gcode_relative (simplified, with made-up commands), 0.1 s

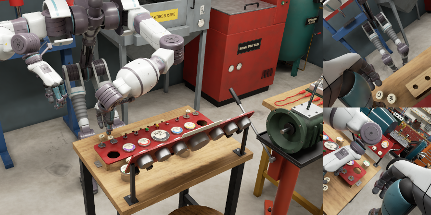R 615 -354 1071, 0 0 -100, 94 34 0, 35, tips 21 30 153, 33 86 155, 9 86 154. L 637 -154 900, 0 -1 -100, 100 0 0, 38, tips 22 -28 154, 34 -87 155, 9 -87 155. Base. Camera 1916 -584 1806, -75 42 -51, 47 88 3

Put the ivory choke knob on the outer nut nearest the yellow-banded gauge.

T1 G91 G1 X0.0 Y0.0 Z0.0 A0.0 B0.0 C0.0 S35.0
T2 G91 G1 X-5.7 Y-5.5 Z-7.0 A0.0 B0.0 C-1.8 S35.3
T2 M100 (thumb) 0.0 1.1 1.0
T2 M100 (index) 0.0 -1.7 1.0
T2 M100 (middle) 0.0 -0.4 1.0
